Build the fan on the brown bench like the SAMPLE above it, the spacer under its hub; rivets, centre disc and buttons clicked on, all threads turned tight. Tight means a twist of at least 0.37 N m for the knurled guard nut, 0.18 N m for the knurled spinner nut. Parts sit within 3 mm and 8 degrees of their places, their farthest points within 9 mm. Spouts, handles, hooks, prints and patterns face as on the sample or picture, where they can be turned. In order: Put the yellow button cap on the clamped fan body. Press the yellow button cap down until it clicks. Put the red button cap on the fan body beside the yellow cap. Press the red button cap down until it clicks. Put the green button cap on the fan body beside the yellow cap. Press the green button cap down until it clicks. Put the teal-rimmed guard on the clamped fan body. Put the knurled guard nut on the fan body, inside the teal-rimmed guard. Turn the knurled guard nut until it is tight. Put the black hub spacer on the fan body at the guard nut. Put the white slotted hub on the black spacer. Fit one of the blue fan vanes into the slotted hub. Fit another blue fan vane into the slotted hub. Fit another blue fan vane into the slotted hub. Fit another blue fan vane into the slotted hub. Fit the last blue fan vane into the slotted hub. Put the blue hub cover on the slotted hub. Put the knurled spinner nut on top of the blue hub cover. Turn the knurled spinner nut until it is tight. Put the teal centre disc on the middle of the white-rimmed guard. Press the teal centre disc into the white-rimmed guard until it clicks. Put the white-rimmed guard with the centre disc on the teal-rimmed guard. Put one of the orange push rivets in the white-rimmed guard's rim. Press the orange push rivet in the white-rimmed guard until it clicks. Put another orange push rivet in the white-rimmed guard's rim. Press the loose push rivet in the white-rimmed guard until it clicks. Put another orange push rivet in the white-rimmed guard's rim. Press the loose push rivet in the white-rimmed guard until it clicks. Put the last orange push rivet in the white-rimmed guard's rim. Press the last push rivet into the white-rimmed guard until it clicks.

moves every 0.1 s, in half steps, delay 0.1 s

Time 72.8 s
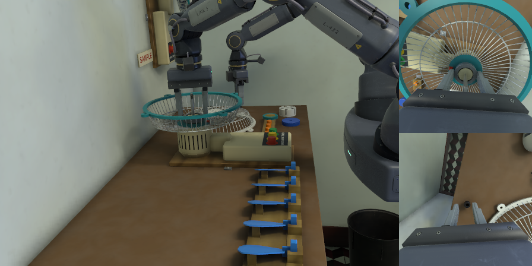C518 R528595623500600500514500401032e596502601 L487573506500600500401500517054e535490448

L506500499500604500500
L504500499502606500500
L504500499502604500500
L504500499500606500500
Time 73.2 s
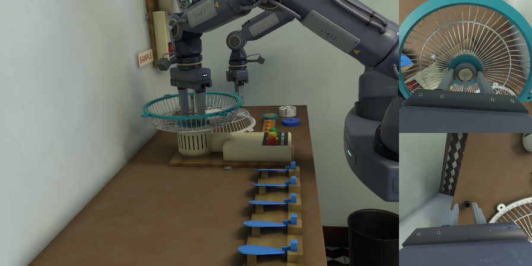C518 R529595623500600500514500401032e596502601 L487573506500600500449500586054e532494444

L504500499500606500500e483522483
L506500499500606498500
L504500499500606498500
L504500499500596498500
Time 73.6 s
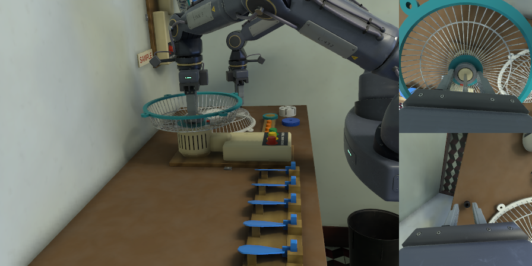C518 R528595623500600500514500401032e596502601 L487573505499600500516500599054e529497441

L504500499500562500500
L504500499500522500500
hold
hold
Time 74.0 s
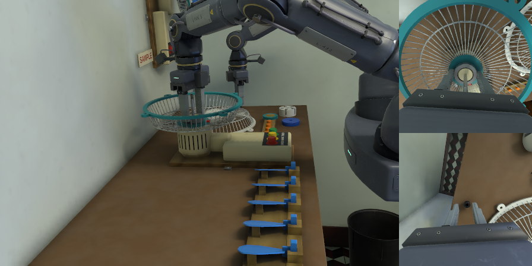C518 R529595623500600500514500401032e596502601 L487573505499600500558500581054e528499440

L504498499500502500510
hold
hold
hold
hold
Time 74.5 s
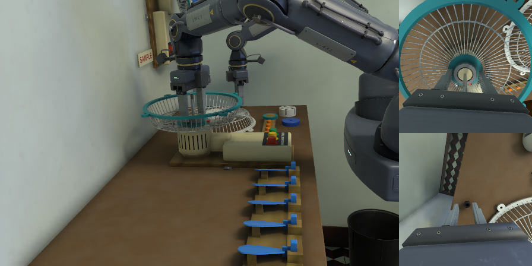C518 R529595623500600500514500401032e596502601 L488573506500600500559500581064e528499440

hold
L503500496500476500500
L502500498500434500500
L500498498500406500500
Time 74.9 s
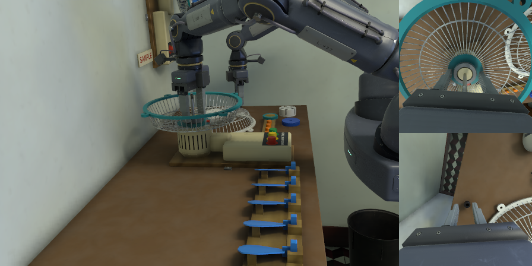C518 R529595623500600500514500401032e596502601 L488573505500600500547500589064e528498440

L502498498502400500500
L503498496502398500500
L502498498500400500500
L500498498500398500500
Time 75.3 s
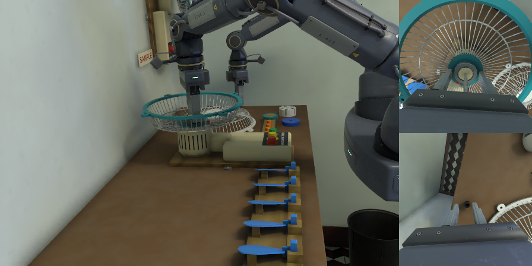C518 R529595623500600500514500401032e596502601 L488573505500600500472500596064e531494442

L500498498500398500500e506494511
L501498496500398500500
L503500496500398500500
L502498498500398500500
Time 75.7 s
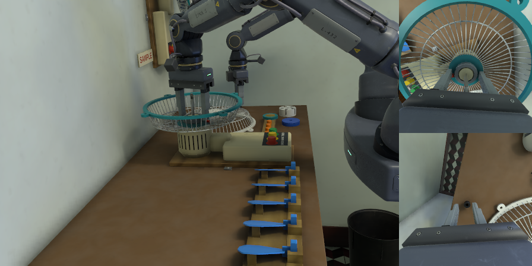C518 R528595623500600500514500401032e596502601 L488573505500600500413500548064e533492445

L502498498502398500500
L500498498502398500500
L500498498500396500500
L500498498500396500500
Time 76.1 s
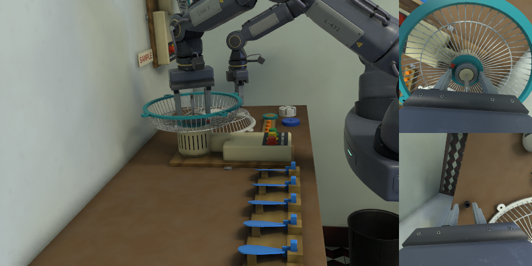C518 R529595623500600500514500401032e596502601 L488573506500600500404500473064e536489448

L503498496500398500500
L503500496500396500500
L502498498500398500500
L502498498502398500500
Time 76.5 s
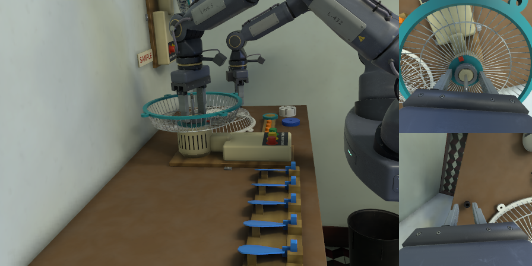C518 R529595623500600500514500401032e596502601 L488573505500600500451500413064e540486453

L500498498502398500500
L500498498500398500500
L502500498500400500500
L502500498500396500500
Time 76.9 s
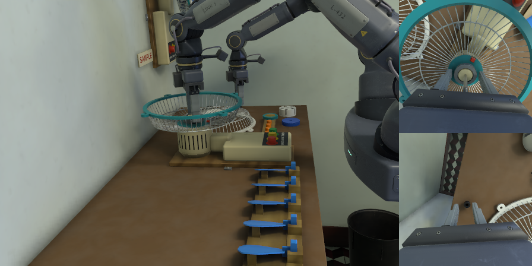C518 R529595623500600500514500401032e596502601 L488573506500600500527500404064e543485458

L502498498500398500500
L500498498502400500500
L501498496502398500500
L503500496500396500500
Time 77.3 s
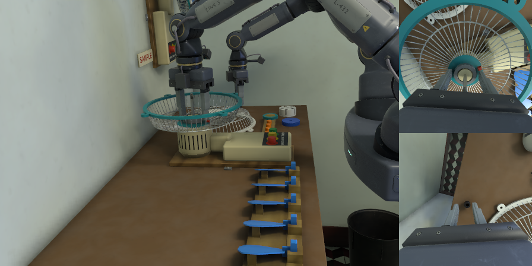C518 R529595623500600500514500401032e596502601 L488573506500600500587500451064e546484463

L502498498500398500500e511502520
L502498498500424500500
L502498498500464500500
hold
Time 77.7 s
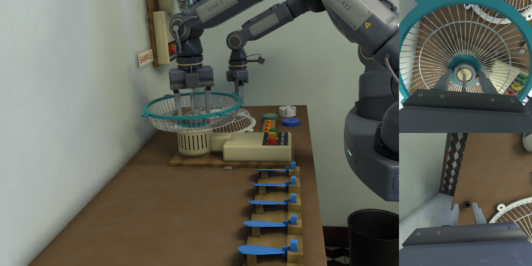C518 R529595623500600500514500401032e596502601 L488573506500600500599500514064e549483467

hold
L501500496500502500483
hold
hold
L504498499
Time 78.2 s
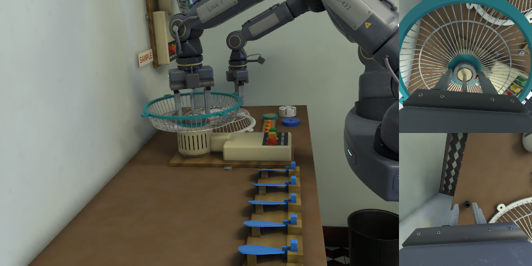C518 R528595623500600500514500401032e596502601 L487573505500600500599500514055e549483467

hold
hold
L504498499500524500500
L506498499500566500500
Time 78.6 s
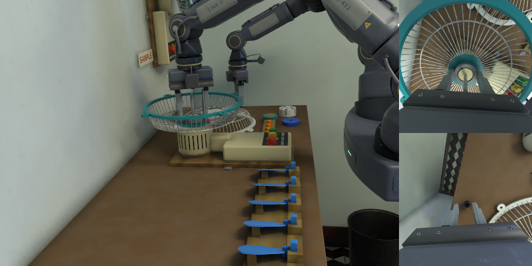C518 R528595623500600500514500401032e596502601 L487573505499600500600501507054e549483467

L506498499500592500500
L506498499500604498500
L506498499500604498500
L506498499500604498500
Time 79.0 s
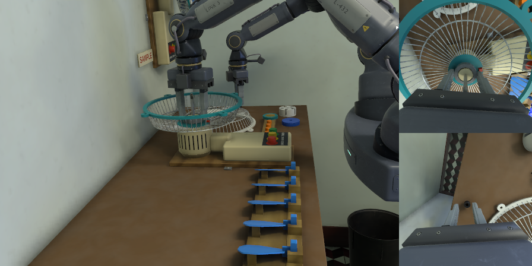C518 R528595623500600500514500401032e596502601 L487573505499600500584501446054e547484463

L506498499500606498500
L506498499500606498500
L506498499500604498500
L506498499500604500500
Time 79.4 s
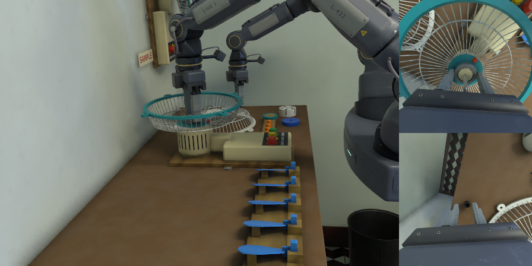C518 R528595623500600500514500401032e596502601 L487573505499600500512500401054e542485457

L506498499498606500500
L506498499498604498500
L506498499498606498500
L507498497498604500500
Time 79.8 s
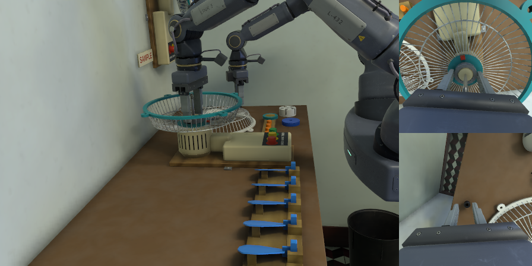C518 R528595623500600500514500401032e596502601 L487573506500600501446500416054e540486453

L507498497498604500500
L507498497498606500500
L507498497500606500500
L507498497500606500500
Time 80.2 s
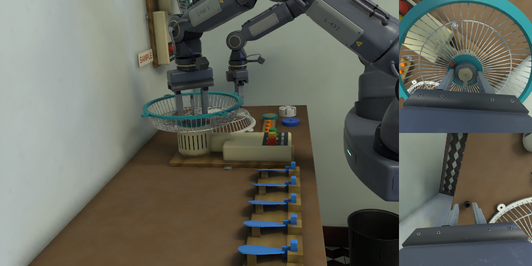C518 R528595623500600500514500401032e596502601 L487573506500600501402500478054e537488450

L507498497500606502500
L504498499500604502500
L504498499500604502500e483520483
L504498499500604500500
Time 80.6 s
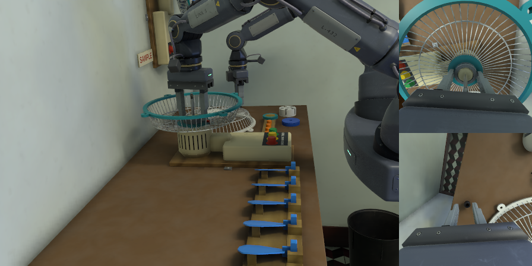C518 R529595623500600500514500401032e596502601 L487574506500600500416500554054e534491446

L504498499500604500500
L504498499500606500500
L504498499500606500500
L504498499500606500500
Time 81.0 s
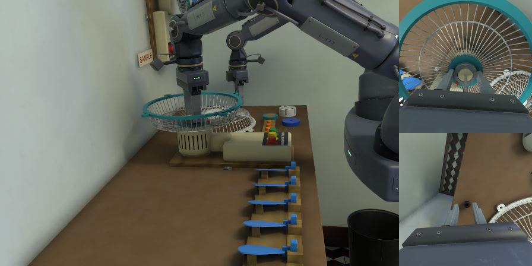C518 R529595623500600500514500401032e596502601 L487574506499600500479500598054e531495443

L504498499500604498500
L504498499500604498500
L504498499500582500500
L504498499500540500500
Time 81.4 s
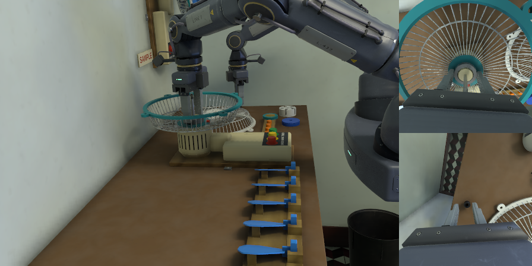C518 R528595623500600500514500401032e596502601 L487574505500600500552500585054e529498440

hold
hold
L504498499500500500510
hold
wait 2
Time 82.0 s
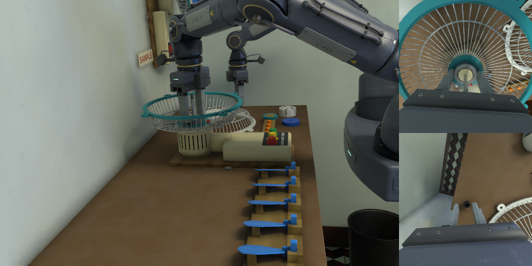C518 R528595623500600500514500401032e596502601 L487574505500600500560500580054e528499440

hold
hold
L500498498500492500500
L502498498500456500500
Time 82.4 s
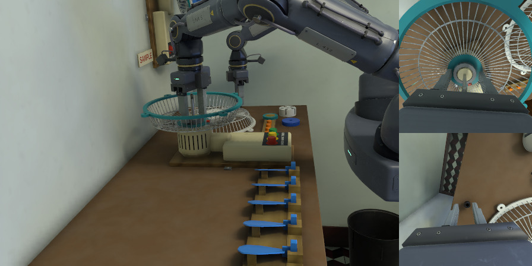C518 R529595623500600500514500401032e596502601 L488574506500600500560500580064e528499440

L502498498500416500500
L502498498500398500500e507490509
L501498496500394500500
L501500496500396500500
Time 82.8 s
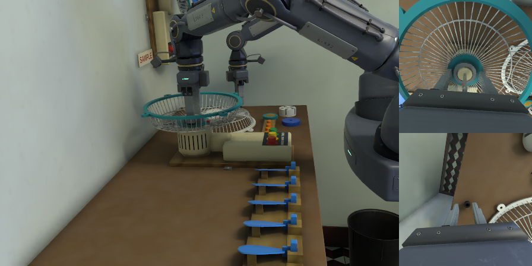C518 R529595623500600500514500401032e596502601 L488574506500600500511500599064e529497441

L502498498500394500500
L502498498500396500500
L500498498502394500500
L501498496500394500500
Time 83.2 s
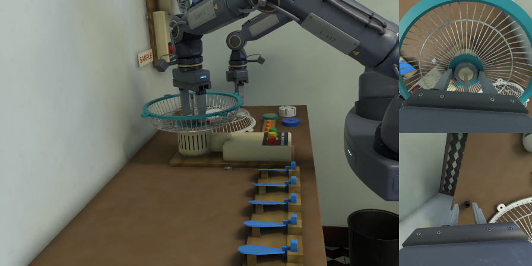C518 R529595623500600500514500401032e596502601 L488574506500600500436500577064e532493444

L502498498500396500500
L502498498500396500500
L501498496500394500500
L500498498500396500500
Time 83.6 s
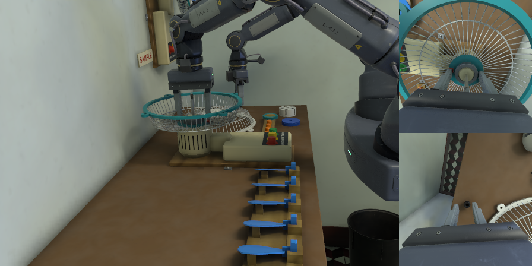C518 R529595623500600500514500401032e596502601 L488574505500600500400500497064e536489449

L502500498500396500500e509496516
L502500498500394500500
L502498498500394500500
L500496498500396500500
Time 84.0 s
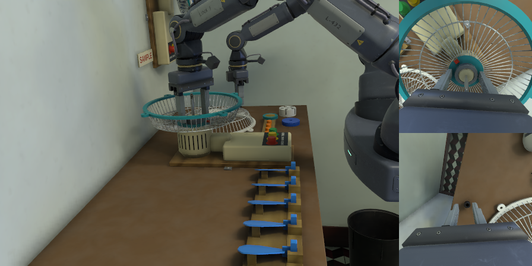C518 R529595623500600500514500401032e596502601 L488574506500600500426500433064e538488451

L500498498500404500500
L502500498500442500500
L503500496500480500500
hold
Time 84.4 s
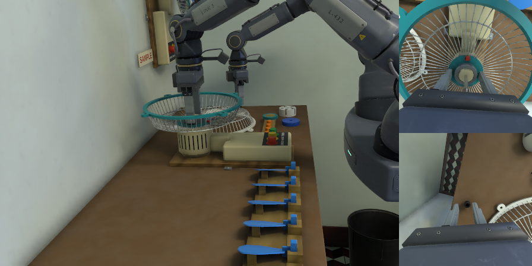C518 R529595623500600500514500401032e596502601 L488574506500600500483500401064e541486455

L500498498500500500483
hold
L502498498
hold
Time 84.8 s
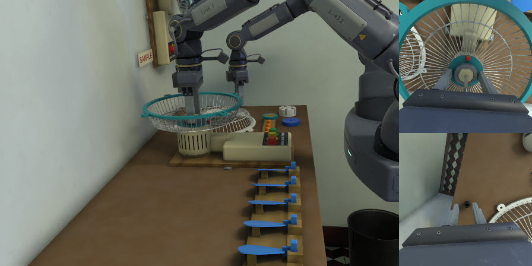C518 R529595623500600500514500401032e596502601 L488574506500600500483500401064e541486455

hold
hold
L502498498502506500500
L502498498502542500493
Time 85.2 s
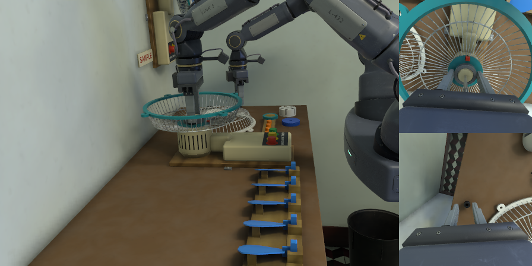C518 R528595623500600500514500401032e596502601 L488574505500600500483500401054e541486455

L502500498502580500500
L502500500502598500500
L502500500500602500500
L502500500500600500500
